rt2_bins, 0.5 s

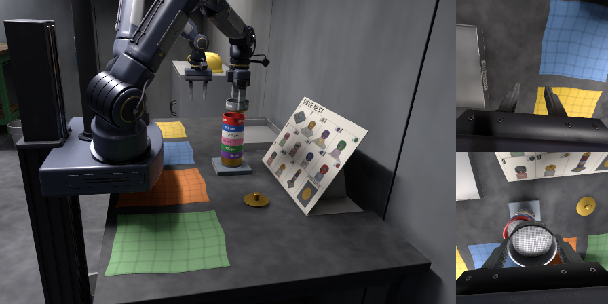R 441 77 260, 0 0 -100, 1 -100 0, 78. L 346 382 211, 0 -1 -100, -100 -1 0, 44. Base. Camera 133 -1077 552, 22 90 -37, 97 -22 5

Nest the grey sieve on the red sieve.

0 125 144 115 128 128 128 127 128 128 128 128 128 128 153 128 128 128
